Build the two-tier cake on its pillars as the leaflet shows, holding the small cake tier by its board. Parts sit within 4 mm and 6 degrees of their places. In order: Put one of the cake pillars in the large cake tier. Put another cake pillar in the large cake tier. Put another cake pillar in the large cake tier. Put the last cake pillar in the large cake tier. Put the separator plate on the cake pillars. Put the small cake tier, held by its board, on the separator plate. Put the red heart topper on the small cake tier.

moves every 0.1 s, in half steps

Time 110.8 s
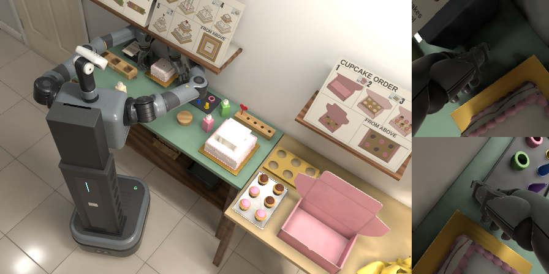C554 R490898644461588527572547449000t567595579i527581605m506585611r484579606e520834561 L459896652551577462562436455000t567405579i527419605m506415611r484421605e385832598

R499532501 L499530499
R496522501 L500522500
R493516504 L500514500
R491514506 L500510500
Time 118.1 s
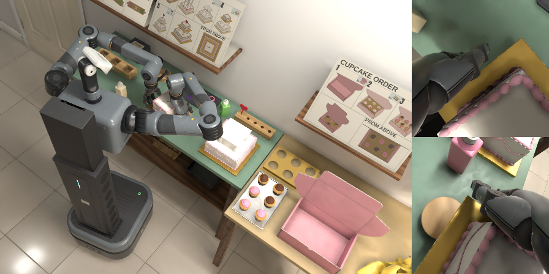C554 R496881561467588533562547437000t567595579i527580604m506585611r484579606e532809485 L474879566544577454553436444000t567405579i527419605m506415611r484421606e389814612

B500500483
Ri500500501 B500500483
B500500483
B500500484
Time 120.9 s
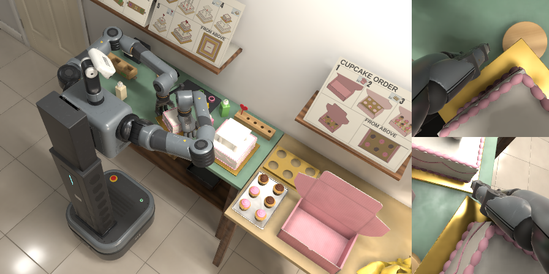C554 R508881536477588541543547423000t567595579i527581605m506585611r484579606e524809453 L488879547531577444537436433000t567405579i527419604m506415611r484421605e417814612

B500500487
B500500488
B500500490
Ri500499499 B500500492
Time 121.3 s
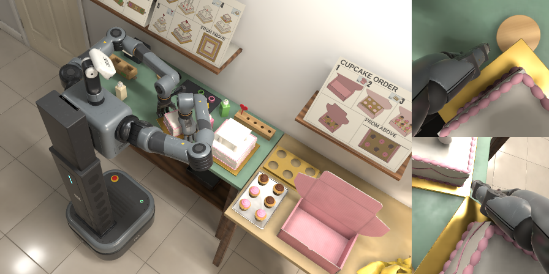C554 R509881532478588541541547422000t567595579i527581605m506585611r484579606e522809449 L490879544529577443535436432000t567405579i527419605m506415611r484421605e421814612

B500500495
Li500501500 B500500497
Lr500500501
B500500498
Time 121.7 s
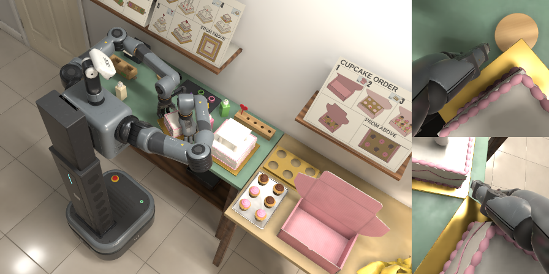C554 R509881532478588542540547421000t567595579i527581604m506585611r484579606e521809447 L490879543529577443534436431000t567405579i527419605m506415611r484421606e422814612

B500500496
Lr500500499 B500500494
B500500492
Lr500501499 B500500489
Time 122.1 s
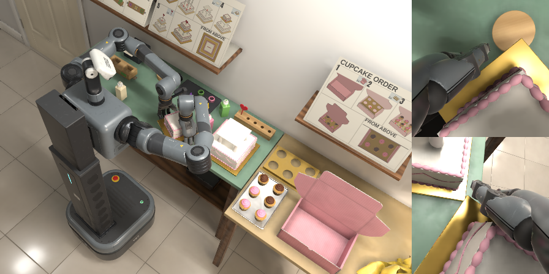C554 R510881530479588542538547420000t567595579i527581604m506585611r484579606e520809445 L491879541528577442533436431000t567405579i527419605m506415611r484420606e424814611

B500500487
Ri500500501 B500500486
B500500485
B500500484
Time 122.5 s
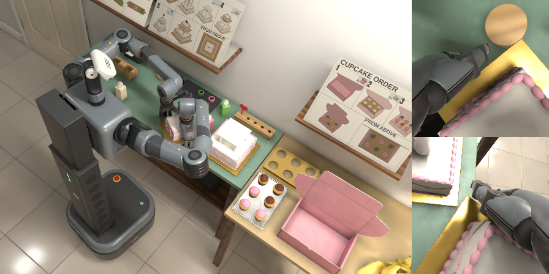C554 R511881525481588543535547419000t567595579i527581605m506585611r484579606e518809441 L493879538525577441530436429000t567405579i527419605m506415611r484421605e428814610

B500500483
Ri500499499 B500500483
B500500484
B500500484
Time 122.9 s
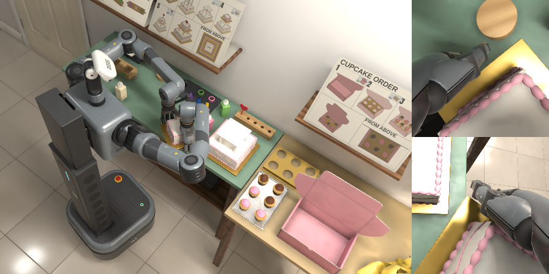C554 R512881519483588544531547417000t567595579i527581605m506585611r484579606e514809435 L494879533522577440526436428000t567405579i527419605m506415611r484421605e434814609

B500500484
B500500485
B500500487
B500500489
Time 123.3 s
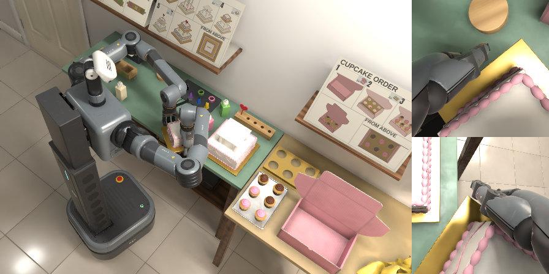C554 R513881515485588545527547416000t567595579i527581605m506585611r484579606e511809430 L495879529519577439523436427000t567405579i527419605m506415611r484421605e439814608

Li500501499 B500500490
B500500492
B500500494
hold
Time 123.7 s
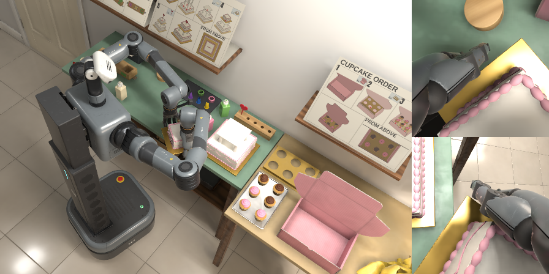C554 R513881512486588545525547415000t567595579i527581605m506585611r484579606e509809427 L496879527518577439521436426000t567405579i527419604m506415611r484421605e441814607

Li500501500r500501500 B500500499
B500500499
B500500496
B500500494
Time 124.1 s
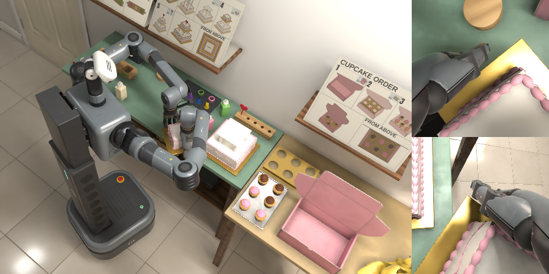C554 R513881512487588545525547415000t567595579i527581605m506585611r484579606e509809427 L496879526518577438521436426000t567405579i527419604m506415611r484421606e442814606

B500500491
B500500489
B500500487
R499498499 B500500486
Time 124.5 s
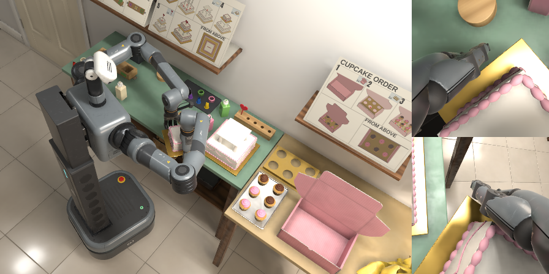C554 R513881508488588545522547414000t567595579i527581605m506585611r484579606e506809424 L497879523515577438518436425000t567405579i527419604m506415611r484421606e445814605

Li500500501 B500500485
B500500484
B500500484
Li500500499 B500500483
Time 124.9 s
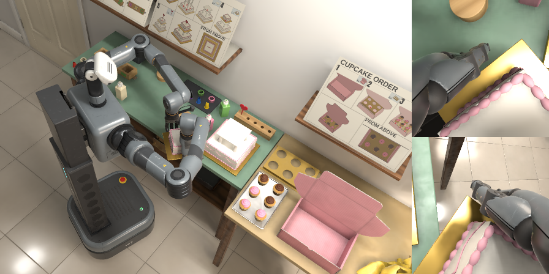C554 R513881502490588546517547413000t567595579i527581605m506585611r484579606e502809419 L498879519512577437515436425000t567405579i527419605m506415611r484421606e450814603

B500500483
Lr500500499 B500500484
B500500485
Li500501500 B500500486
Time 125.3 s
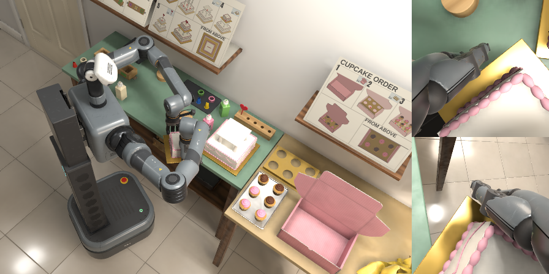C554 R513881497493588546513547413000t567595579i527581605m506585611r484579606e498809414 L498879514509577437511436424000t567405579i527419605m506415611r484421605e455814601

B500500487
B500500489
B500500491
Lr500501500 B500500493
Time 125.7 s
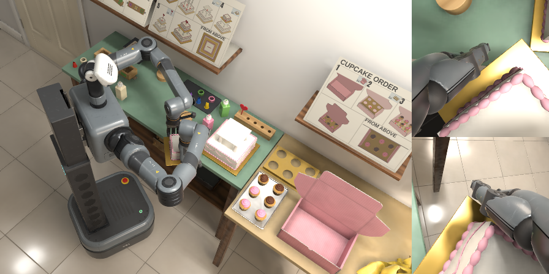C554 R513881494494588547510547412000t567595579i527581605m506585611r484579606e495809411 L499879511507577436508436424000t567405579i527419605m506415611r484421605e459814599

B500500495
Ri500499499
Lr500500501 B500500497
B500500492
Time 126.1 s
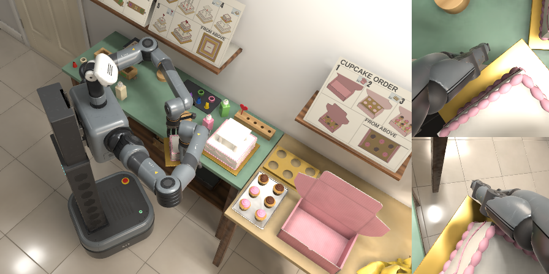C554 R513881492495588547509547412000t567595579i527581604m506585611r484579606e494809410 L499879510507577436507436424000t567405579i527419605m506415611r484421606e460814598

Li500501499 B500500490
B500500493
Lr500501499
hold
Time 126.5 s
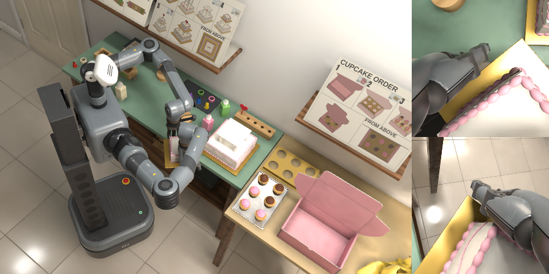C554 R513881490496588547508547412000t567595579i527581604m506585611r484579606e492809408 L499879508505577436506436423000t567405579i527419604m506415611r484421606e462814597

hold
hold
Ri500500501
Li500500501
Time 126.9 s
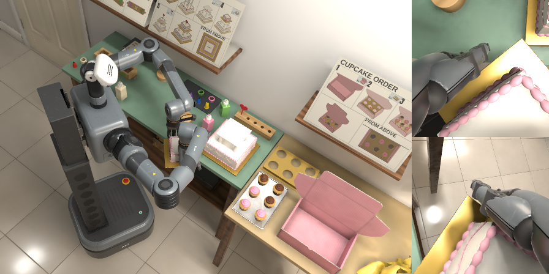C554 R513881490495588547508547412000t567595579i527581605m506585611r484579606e492809408 L499879508505577436506436423000t567405579i527419604m506415611r484421605e462814597

hold
hold
hold
Ri500500499 Li500501499
R506496503500498500500 L503496500500498500500
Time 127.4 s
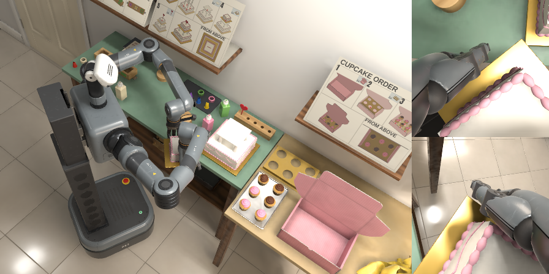C554 R513881491495588547508547412000t567595579i527581605m506585611r484579606e492809408 L499879509505577436506436423000t567405579i527419605m506415611r484421605e461814597

R517490506500492500500i500499499 L511490503500492500500
R531482512500486500500 L523482506500486500500
R545474518500482500500 L532474507500482500500
R555470519500478500500 L539470509500478500500
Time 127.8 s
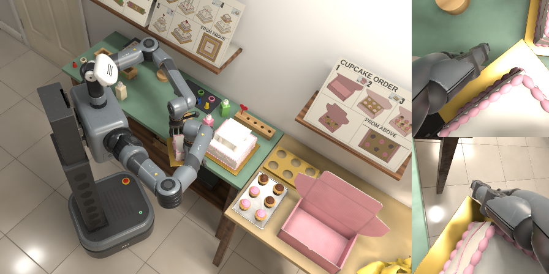C554 R519877493491588546516547413000t567595579i527581605m506585611r484579606e495811410 L504875510512577437513436425000t567405579i527419605m506415611r484421605e462813597

R561468522499476499500 L544468510500476500500
R563468525499474499500 L545468509500474500500
R563468525499474499500 L548468509500472500500
R563470525500474500500 L548470509500472500500
